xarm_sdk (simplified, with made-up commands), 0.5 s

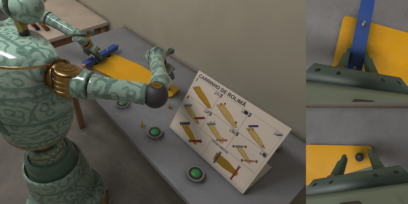R 594 -324 908, 56 5 -83, 9 -100 0, 60. L 558 176 851, 51 2 -86, 3 -100 0, 37. Base. Camera -263 -899 1648, 59 46 -67, 62 -79 1
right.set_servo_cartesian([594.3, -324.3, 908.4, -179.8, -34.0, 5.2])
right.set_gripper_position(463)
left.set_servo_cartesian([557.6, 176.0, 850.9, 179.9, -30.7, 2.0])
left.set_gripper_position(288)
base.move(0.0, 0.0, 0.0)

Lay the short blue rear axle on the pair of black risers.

right.set_servo_cartesian([594.4, -324.3, 908.4, -179.8, -34.0, 5.2])
left.set_servo_cartesian([557.7, 176.7, 848.4, 179.9, -30.6, 1.9])
left.set_gripper_position(210)
